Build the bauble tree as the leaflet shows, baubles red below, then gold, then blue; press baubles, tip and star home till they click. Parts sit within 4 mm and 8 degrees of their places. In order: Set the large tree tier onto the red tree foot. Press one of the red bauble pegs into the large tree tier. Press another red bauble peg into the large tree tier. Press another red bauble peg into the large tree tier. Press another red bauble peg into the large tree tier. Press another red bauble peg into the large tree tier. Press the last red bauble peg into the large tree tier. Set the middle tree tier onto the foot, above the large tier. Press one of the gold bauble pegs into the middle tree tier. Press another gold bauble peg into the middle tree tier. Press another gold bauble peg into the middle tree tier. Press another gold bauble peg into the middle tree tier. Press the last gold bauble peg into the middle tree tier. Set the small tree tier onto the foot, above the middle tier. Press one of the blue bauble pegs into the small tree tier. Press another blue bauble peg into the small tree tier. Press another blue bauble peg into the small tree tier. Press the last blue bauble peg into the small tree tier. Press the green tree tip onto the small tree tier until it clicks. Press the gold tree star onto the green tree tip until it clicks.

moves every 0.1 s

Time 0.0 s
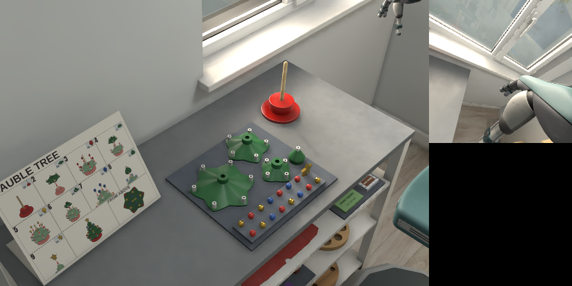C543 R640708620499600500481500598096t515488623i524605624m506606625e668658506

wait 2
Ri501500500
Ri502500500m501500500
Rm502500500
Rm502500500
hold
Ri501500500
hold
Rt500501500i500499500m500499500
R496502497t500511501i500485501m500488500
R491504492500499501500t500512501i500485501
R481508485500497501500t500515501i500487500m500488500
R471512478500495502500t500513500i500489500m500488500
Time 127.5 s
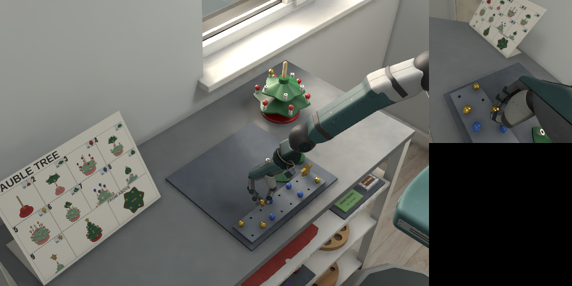C543 R530778490506595469411519542009t515534624i524558626m506557625e625670498

R499505502494513494500
R499507502496510496500
R499508501497506497500
hold
R500502501500501500500
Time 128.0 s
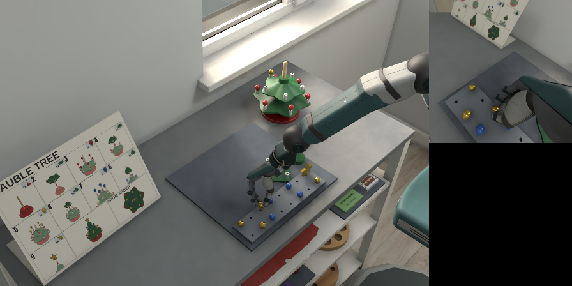C543 R529781491507592461421529553008t514534624i524558626m506557625e621672498

R500500501
hold
hold
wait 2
R501500500499502500500
R501500500498504500500
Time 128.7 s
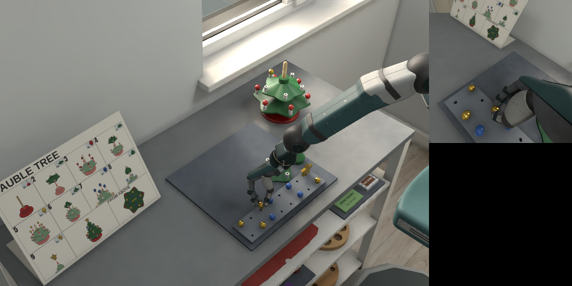C543 R529781491507592460421529554008t514534624i524558626m506557625e622672498

R501500501497506500500
R501500501497507500500
R501500501497507500500
R501500501497506500500t502513496
R501500501497506500500
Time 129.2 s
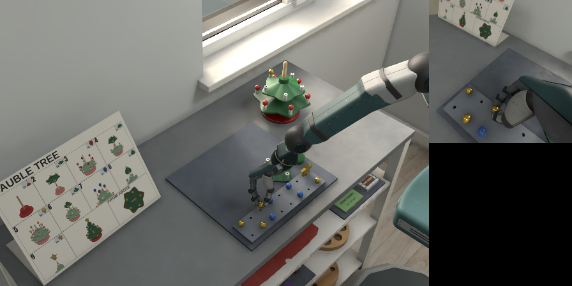C543 R529781491502589455427532561008t514534624i524558626m506557625e622672498

R501500501497507500500
R501500501497507500500
R500499501497507500500
R500499501497506500500
R501500501497506500500
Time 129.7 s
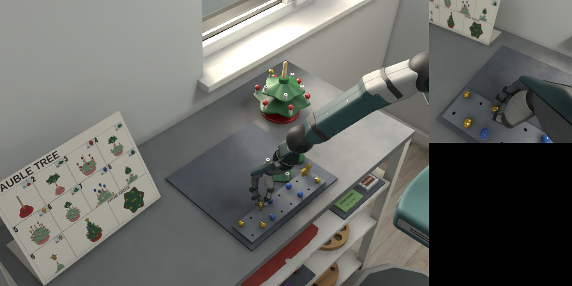C543 R530780491496587450436536568008t514534624i524558626m506557625e623671498

R501500502497507500500
R501500502497507500500
R501500501497506500500
R501500500498504499500
R501500500499502499500
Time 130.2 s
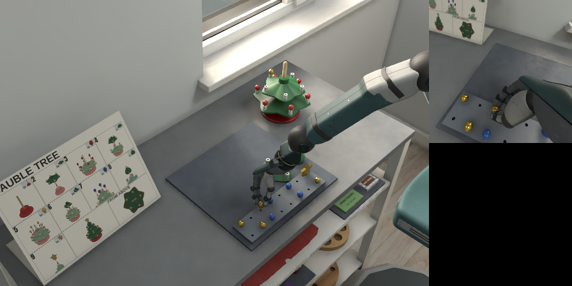C543 R530780491491584447443539572008t514534624i524558626m506557625e623671498

hold
hold
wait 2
R500504500499501501500
R499507501499502501500
R499508501
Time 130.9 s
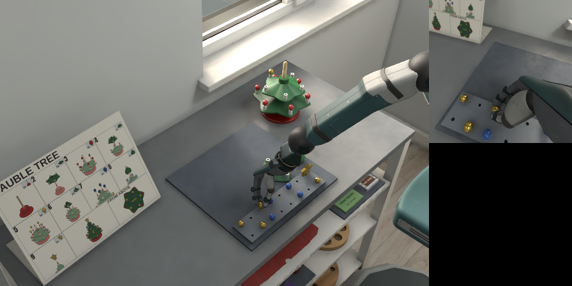C543 R530782491489584446445540573008t514534624i524558626m506557625e622672498

R499506500
R500504500
Rt502516495i498490497m500494498
Rt502518494i498489496m500493497
Rt502520493i498488496
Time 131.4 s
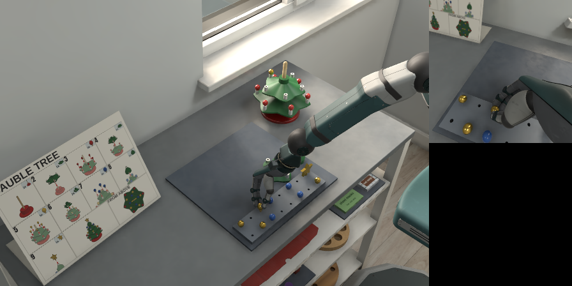C543 R529783492489583446445540573008t515534624i524558626m506557625e622672498

Ri497488495m500493496
R501500500
R501496500
R500493500
R500492500t501513496i498491497m499495498
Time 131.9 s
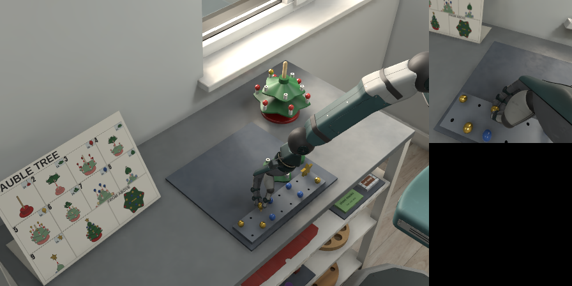C543 R530782492489584446445540573008t515535624i524558626m507557625e623671498

R500495500
hold
Rt502513496
hold
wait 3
R500500500501498500500
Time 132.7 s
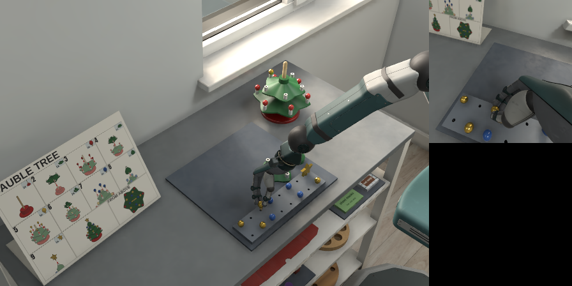C543 R530780491489584446445540573008t515534624i524558626m506557625e623671498

R500500500502496501500
R500500500502495502500
R500499500503494502500
R500499500503493502500
R499500499503493502500
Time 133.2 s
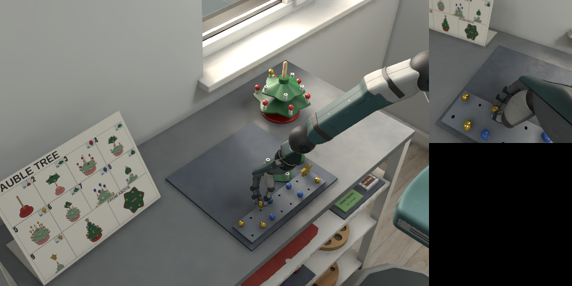C543 R530780492491585449438536570008t515534624i524558626m506557625e624671498

R500500499503494501500
R500500500503494501500
R500499500503494502500
R500500500503493502500
R500500499504493502500
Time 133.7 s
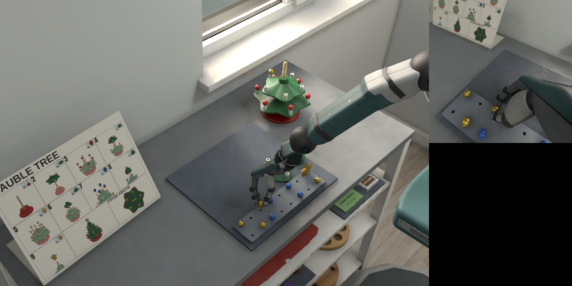C543 R530780492495588453428529563008t515534624i524558626m506557625e624671498

R500500499503493502500
R500500499503494502500
R500500500503494502500
R500500500503494501500
R500500500503495501500
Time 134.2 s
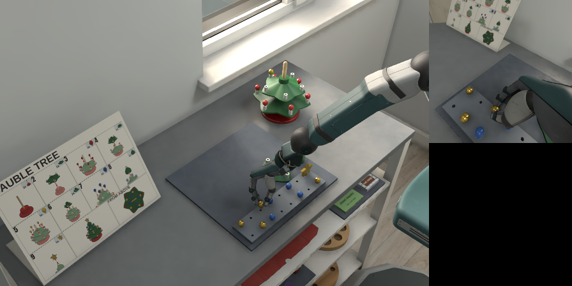C543 R530781491497591458421523557008t515534624i524558626m506557625e624671498

hold
hold
R500502500
R500505500
R500507500
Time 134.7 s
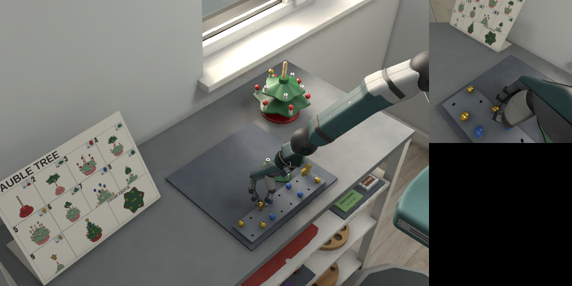C543 R530782491497592460419522555008t515534624i524558626m506557625e623671498

R500506500
R500504500
Rt501515495i498489496m500494497
Rt501513496i498490497m500495498
hold
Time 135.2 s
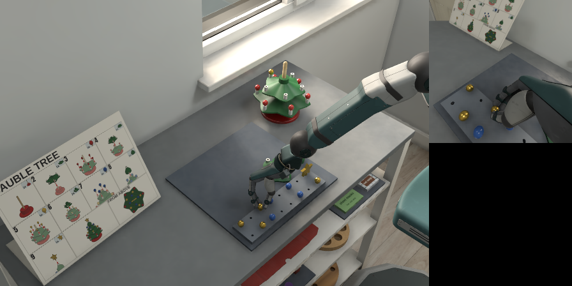C543 R529784492497592460419522555008t515534624i524558626m506557625e622672498

hold
R500502499
R500503499
R500503499
Rt501515495i498489496m500494497
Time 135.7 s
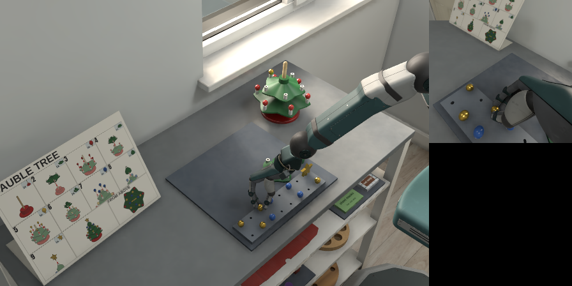C543 R529784492497592460419522555008t514534624i523558626m506557625e622672498

Rt501513496i499490496m500495498
Rt502515495i498489496m500494497
Rt501512496i498492497m500495498
Rt501504499i499498499m500498499
Rt500499500i500502500m500501500
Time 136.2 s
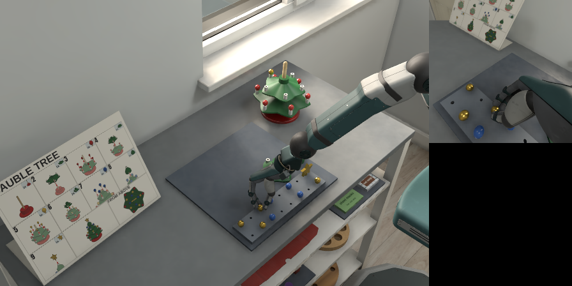C543 R529784491497592460419522555009t514534624i524558626m506557625e622672498

Rt500497500i500503500m500503500
Rt500495500i500505500m500505500
Rt501493500i500509499m500509500
Rt501496500i500507499m500507500
Ri500503499m500504500
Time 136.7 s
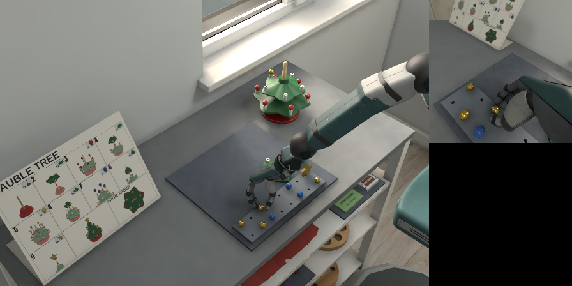C543 R529785491498591460419522555024t515527624i524567625m506565625e622672498

hold
Ri500499500
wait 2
R500500500501498500500
R500500500503495501500
R500500499505491501500
R500500498507488502500
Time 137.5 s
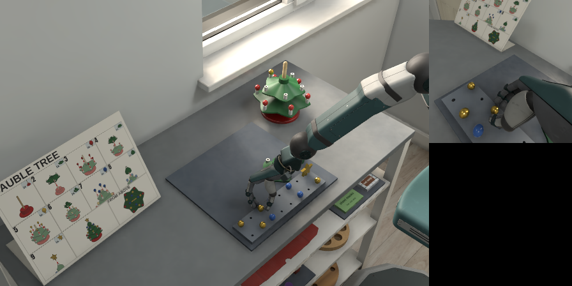C543 R529785491499593463416519550024t515527624i524566625m506567625e622672498

R500500498508486502500
R500500498509485502500
R500500498510484503500
R500500497510484503500
R500500497510484502500
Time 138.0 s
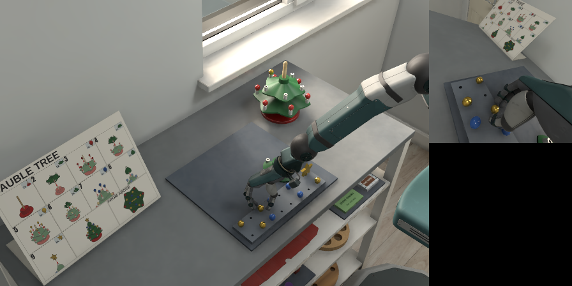C543 R530785491503598479404509527024t515527624i524566625m506567625e622672497

R500500497509485502500
R500500497509485503500
R501500497510485503500
R501500498510485503500
R501501498510485502500
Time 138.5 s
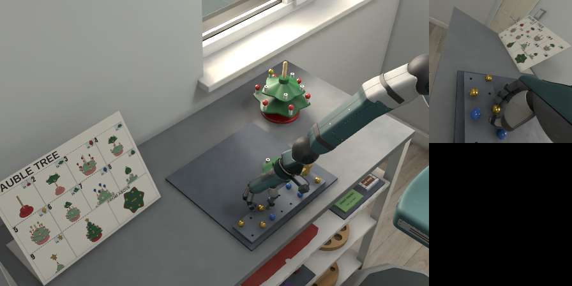C543 R529785490502600498400502501024t515527624i524566625m506567625e622672496

R501501497510486502500
R501500497508487502500
R501500498506491502500
R500500499504494501500
R500500499502497501500
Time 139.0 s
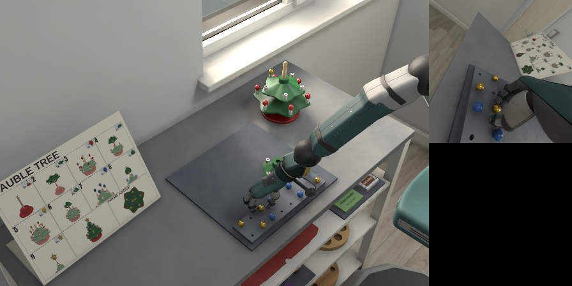C543 R530785490498599511402500482024t515527624i524566625m506567625e622672496

hold
hold
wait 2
Rt500504500i500497500m500496500
hold
Rt500504500i500496500m500496500
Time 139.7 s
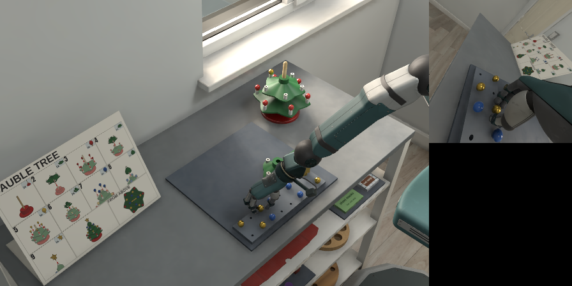C543 R530785490497599512402500480021t515529624i524565625m506565625e622672495

Rt500504500i500496500m500496500
Ri500496500m500496500
Rt500503500i500496500m500496500
Rt500499500i500498500m500501500
Rt501507498i499498499m500498499
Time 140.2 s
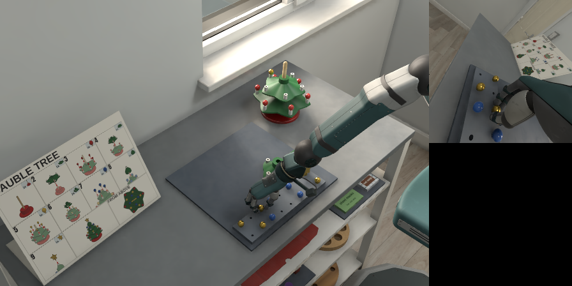C543 R530785490497599512402500481013t515532625i524560625m506560625e622672495

Rt502515495i499495498m500494497
Rt502518494i499494498m500492497
R500495501t501513496i499494498m500494497
R500487501m500494497
R501479509500502500500i498493498m500493497
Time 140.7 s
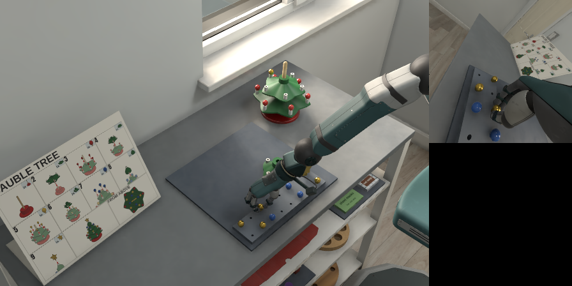C543 R530784490497599512402500481010t515535624i524560625m506560625e624671496

R502475524500505500500t501513496
R503476540500508500500
R504481551500510499500t501514495
R505485557500511499500t501515495i499492497m499492497
R505486559500512500500t502517494i499491497
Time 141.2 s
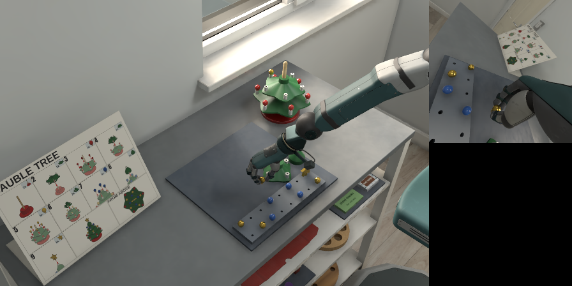C543 R531773507499599512400500493010t515535624i523560625m506560625e631667501

R505486560500512500500t502518493m499491496
R506485560500512500500t502519493i498491497m500491496
R505485560501511500500
R506486560501511500500
R506486561500511500500
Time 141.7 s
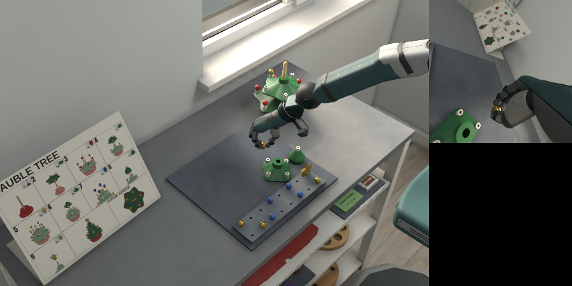C543 R534765539502599512401500516009t515535624i524559625m506560625e634666509

R506486561500511500500
R506486560500511500500
R506486560500510500500
R506486560501510500500
R506485560501510500500
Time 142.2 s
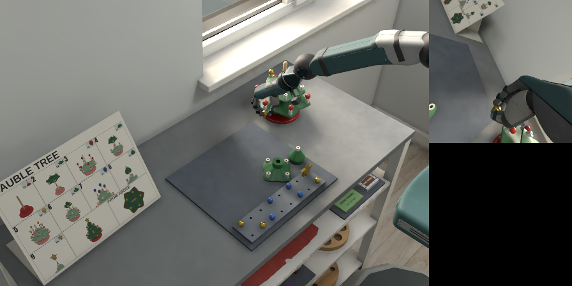C543 R537757569504599511406500535009t515535624i524559625m506560625e633668518

R506486559500509500500
R506486559501509500500
R506487558501509500500
R506488555500508500500
R505496542500506500500
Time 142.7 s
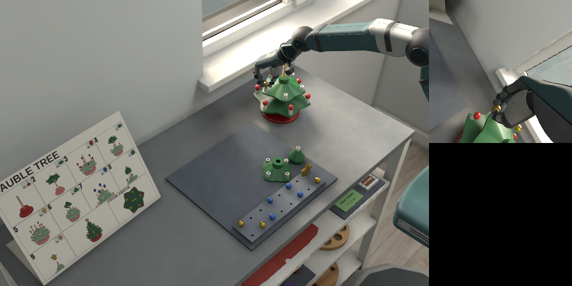C543 R539751596506599510413501548009t515535624i524560625m506560625e630674529

R504506525
R503510511501501500500
hold
hold
R500500500
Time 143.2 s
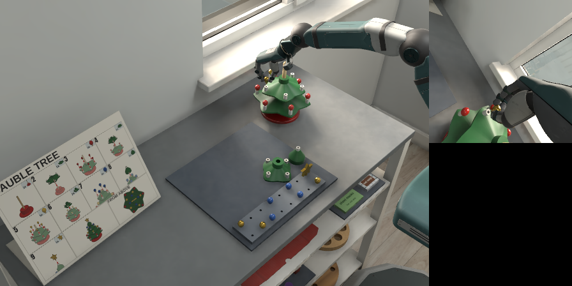C543 R541753605507599510415500552009t515535624i524560625m506560625e628677532

hold
Rt501518494m499490496
hold
hold
R500504500
R500508499
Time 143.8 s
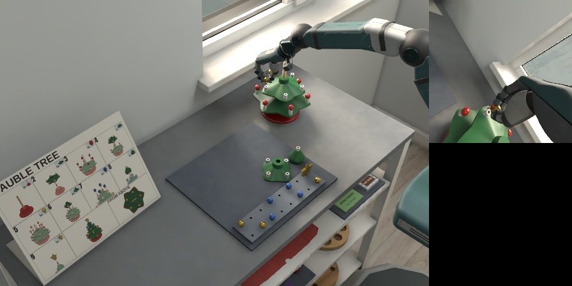C543 R541754605507599510415500552009t515535624i523559625m505559625e628677532

R500510499
R500509499
R500506500
hold
hold
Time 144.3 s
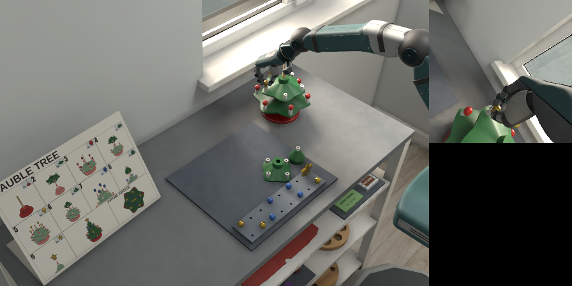C543 R540756605506599510415500552009t515535624i523559625m505559625e628677533

hold
Rt502523490i498488495m500488494
R500505500t502524490i498487495m500487494
R500507500
R501509500t502524490
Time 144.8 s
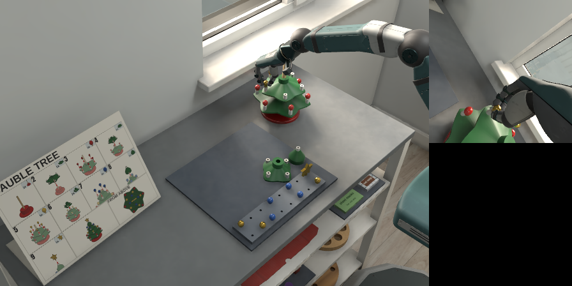C543 R540757605506599511415500552008t515536624i524559625m505559625e628677533

R501510500
R500510500
R500508501
hold
R500507500
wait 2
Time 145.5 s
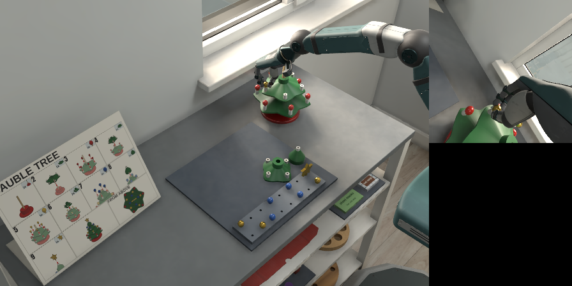C543 R540758605506599511415500552008t514536624i524559625m505559625e627678533

R500504500t501518493i498491497m501490495
R500501500t501514496i498493498m501492497
R500499500t500510496i499495498m501494497
R500498501t500509498i499496499m500495498
R499498504t500507498i499497499
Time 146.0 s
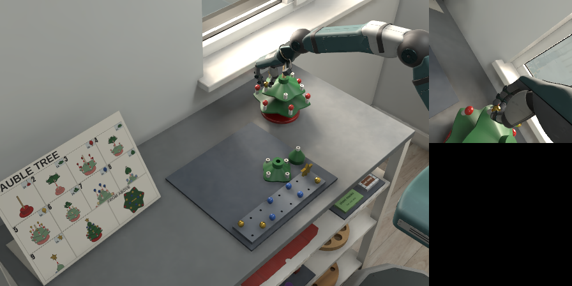C543 R540757605507599510415500552010t515534624i524559625m506559625e628678533

R499499507500501500500t500506498m500496498
R498500508i499498499
R499500507t499505498
Rm500497499
R500500502t499505499i500498500
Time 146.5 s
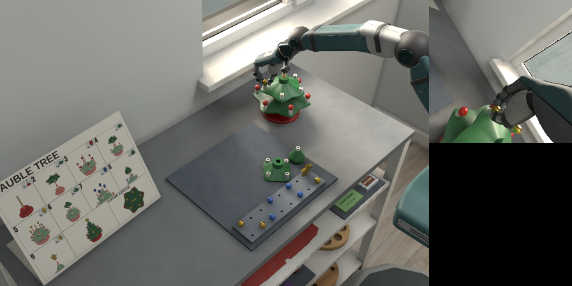C543 R540757608507599510415501553011t515533624i524559625m507559625e627679535

Rm500498499
Ri500499500
hold
Rt499504499
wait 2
Rt500502500m500498500
Rt500501500i500501500m500500501
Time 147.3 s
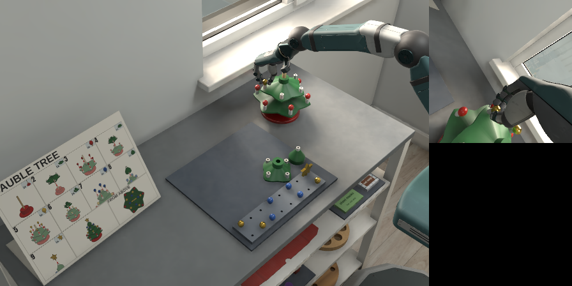C543 R540757608507599510415500553012t515533624i524560625m507560625e626679535

Rt500498500i500502500m500502500
Rt500496500i500504500m500504499
Rt500494500i500506500m500506499
hold
Ri500503500
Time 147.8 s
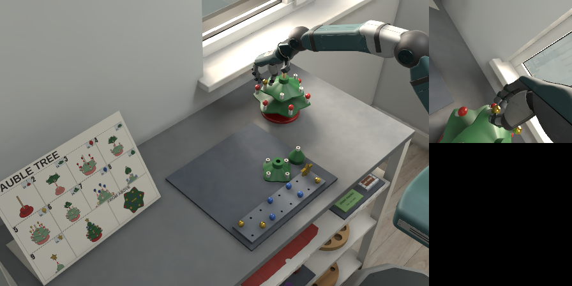C543 R540757608507599510415500553024t515527625i524566625m507567625e626679535

hold
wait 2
R500495500
R500487499
R500483490500499500500
R499487473500497500500
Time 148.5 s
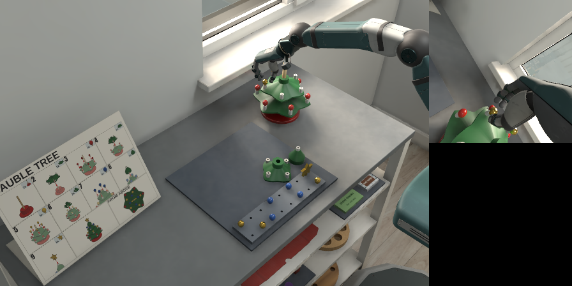C543 R540753605507599510414500552025t515527625i524567625m507567625e627678533

R497495458500494500500
R496504448500492500500
R496510444500492500500
R496513442500491500500
R496512441499491500500
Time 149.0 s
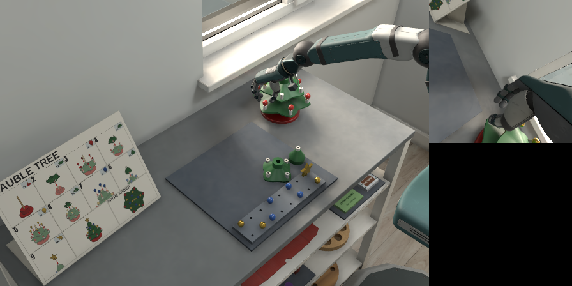C543 R538756578505599512408500539025t515527625i524567625m507567625e632670522

R495512441499491500500
R495513441499490500500
R495513441500490500500
R496512441500489500500
R496512441499489499500
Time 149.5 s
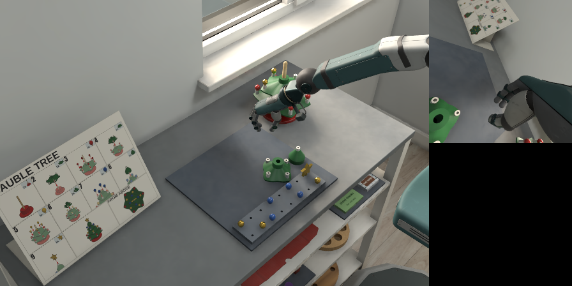C543 R536762549502599513402499521025t515527625i524567625m507567625e635666512

R495512441499489499500
R495513441499489500500
R496512440500489500500
R496512440500488500500
R495512440500488500500
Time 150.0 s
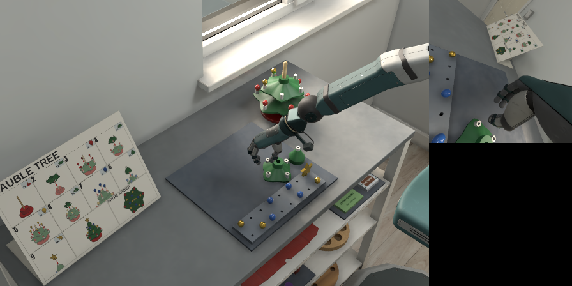C543 R534768522500599513400500503025t515527625i524567625m507567625e634666504

R496513440499488500500
R496513440499488500500
R496512440499488500500
R496512440499488500500
R496512440499488500500
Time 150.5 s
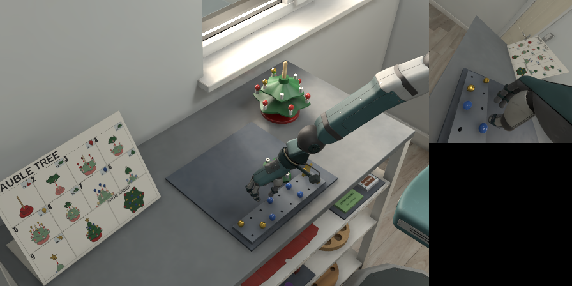C543 R531775490498599512402500480025t515527625i524567625m507567625e629667497

R497514446499490500500
R498519457499492501500
R499520472499495501500
R499518487
R500513496
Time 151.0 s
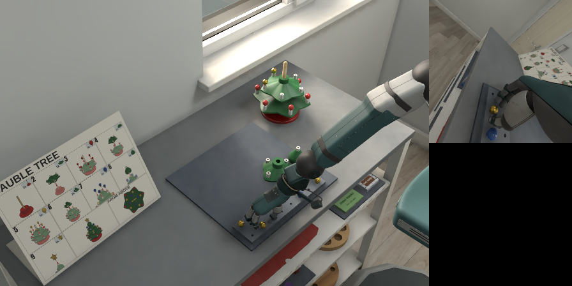C543 R530784475496599512405500470025t515527625i524567625m507567625e623672490

R500506498500500500500
hold
hold
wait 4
R501500501
R501501501
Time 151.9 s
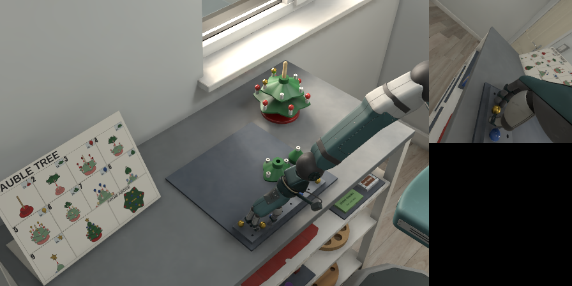C543 R530785474496599511405500470025t515527625i524567625m507567625e622672490

hold
hold
hold
Rt500507500i500495500m500496500
hold
Ri500495500m500496500
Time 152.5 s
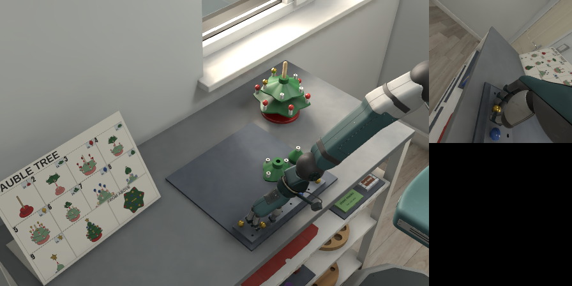C543 R530785474496599511405500470017t515531625i524563625m507564625e622672490

Rt500506500i500495500m500495500
Rt500501500i500495500
Rt500502499i499499500m499500500
Rt501510496i499497498m500498498
Rt502519493i498494497m500494497
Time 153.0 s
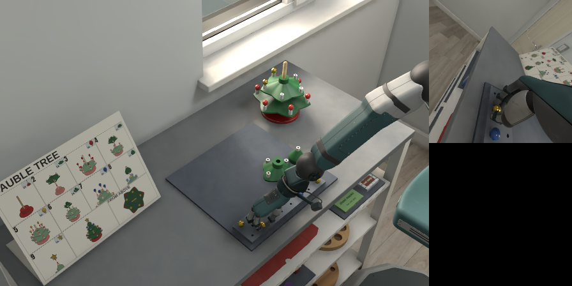C543 R530785474496599511405500470012t515535624i524561625m506562625e622672490

Rt502522492i498490496m500491496
Rt502520493
R500495500t502519493i498489496m499491496
R500488501
R501480508500502500500
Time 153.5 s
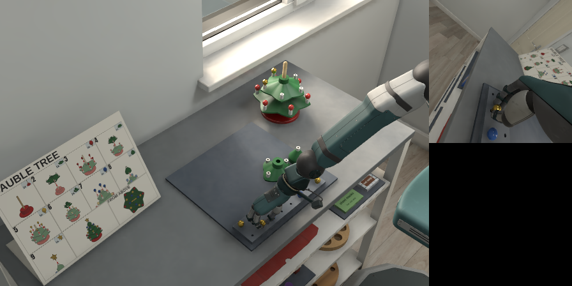C543 R530782475496599512405500470010t515536624i524561625m506561625e623671490

R504475522500504500500
R507476536500507500500
R509481548500510500500
R509485554500511500500
R510487556500511500500
